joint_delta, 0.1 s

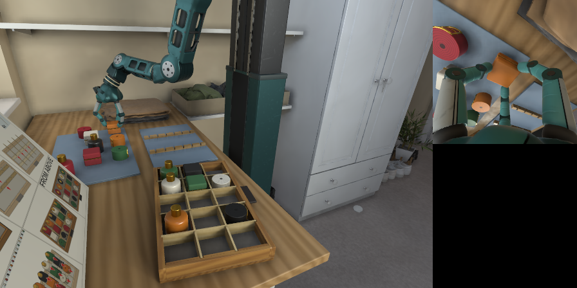R joints 56 11 84 34 -74 120, 355 -302 815, 0 0 -100, -100 -1 0, 54, tips 0 -35 152, 31 18 152, -31 18 152. Torso joints 749. Base. Camera 382 768 1179, -39 -82 -42, -91 42 3

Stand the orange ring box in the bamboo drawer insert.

R498498553492460531485t500509498i486492495m514493495 B500500500
